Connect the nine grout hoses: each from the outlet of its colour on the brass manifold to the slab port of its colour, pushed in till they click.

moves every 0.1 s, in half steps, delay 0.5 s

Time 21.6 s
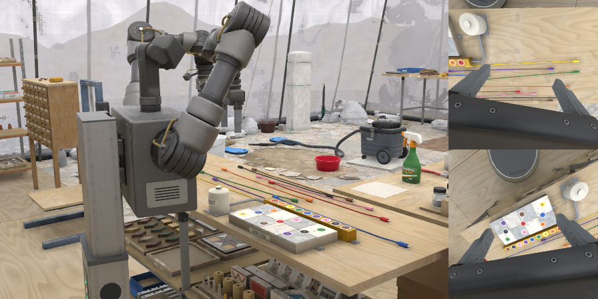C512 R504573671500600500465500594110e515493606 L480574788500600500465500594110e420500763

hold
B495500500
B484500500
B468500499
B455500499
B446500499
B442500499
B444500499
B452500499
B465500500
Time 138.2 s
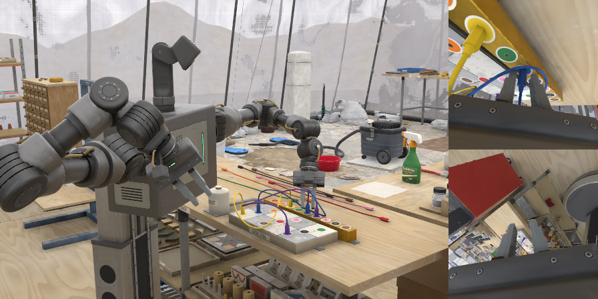C512 R487585525554580526418557492024e399562489 L570649695489585448598501481024e537576776

hold
L500504500
L500514500
L500522500
L500532500
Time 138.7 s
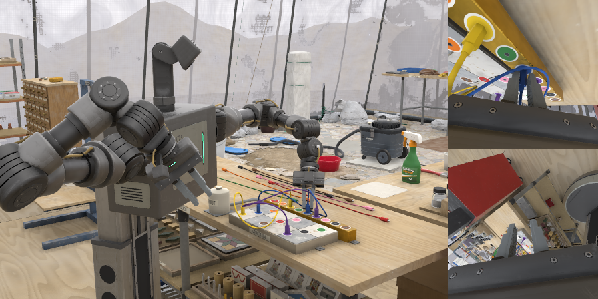C512 R487585525554580526418557492024e399562489 L570650695489585448598501481013e537576776

L500536500
L500532500503500501500
L500526500
L500516500
L500508500
L500502500
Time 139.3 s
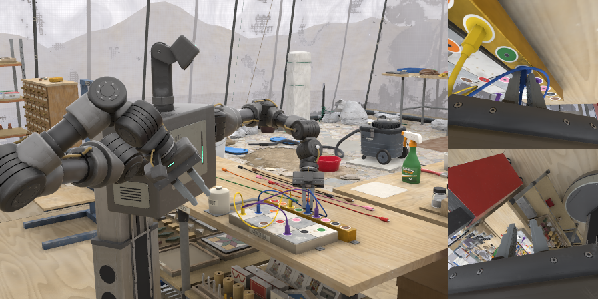C512 R486585525554580526419558492024e399562489 L570650695490584447598499480013e537576776

L500500500
hold
hold
L500498500502500499511
hold
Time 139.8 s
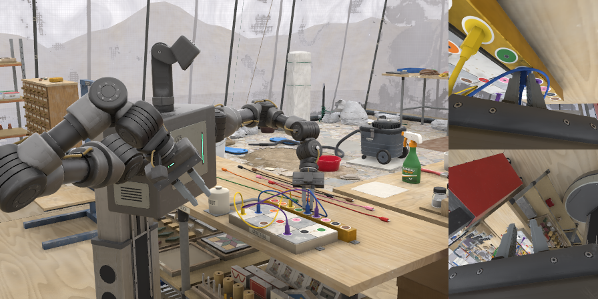C512 R486585525554580526418557492024e399562489 L570650695490584446598500480013e537576776

hold
hold
hold
hold
hold
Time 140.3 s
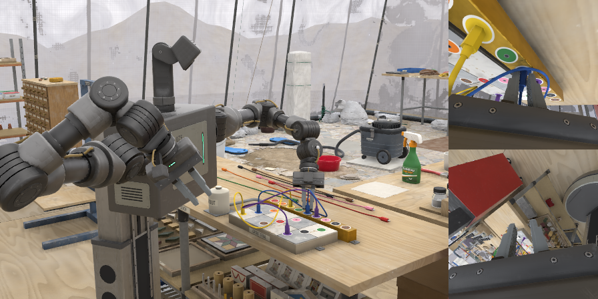C512 R487585525554580526418557492024e399561489 L570650695490585448598500481024e537576776

hold
L500500500500500500476
hold
hold
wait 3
L500502500
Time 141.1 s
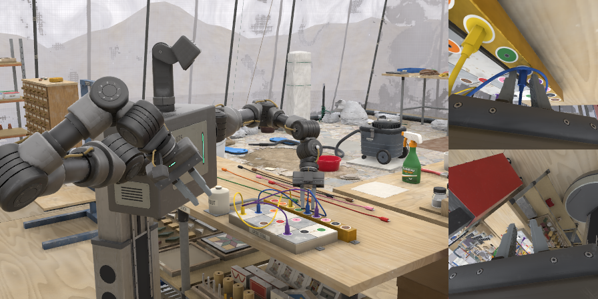C512 R487585525554580526418557492024e399562489 L570650695490585448598500481024e537576776

L500510500
L500520500
L500528500
L500536500
L500538500
L499538498
hold
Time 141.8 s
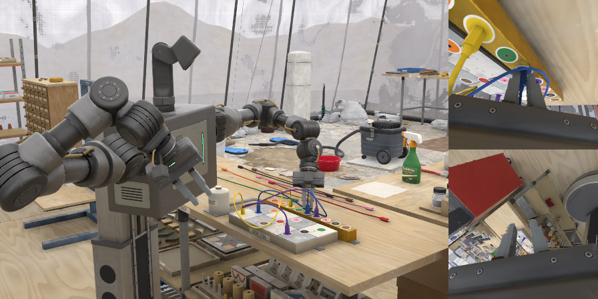C512 R487585525554580526418557492024e399561489 L570650695490585448598500481013e537576776

L499536498
L499524498
L501512497
L501506497
L499502498
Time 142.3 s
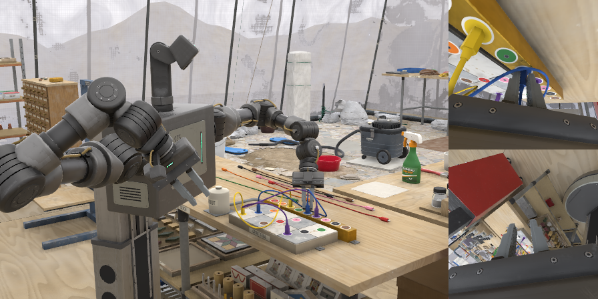C512 R486585525554580526419558492024e399562489 L570650695490583445598498480013e536576776

L499500498
hold
hold
L501508497503500501500
L500516496
L500522496504500500500
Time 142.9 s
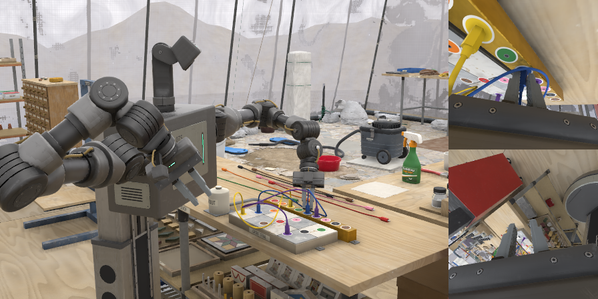C512 R487585525554580526418557492024e399562489 L570650695490584447598500480013e537576776

L499528494506500499500
L499534494
L499538494507500501500
L499538492
hold
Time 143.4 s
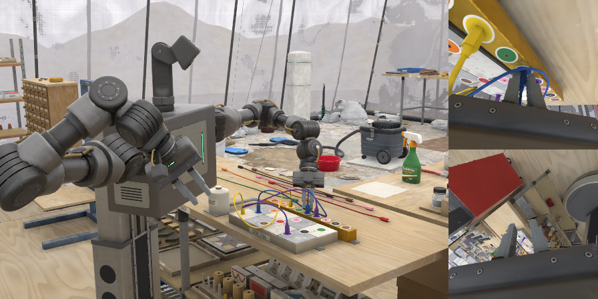C512 R486585525554580526419558492024e399561489 L570650695490585448598499481013e537576776

hold
hold
R506500498
hold
hold
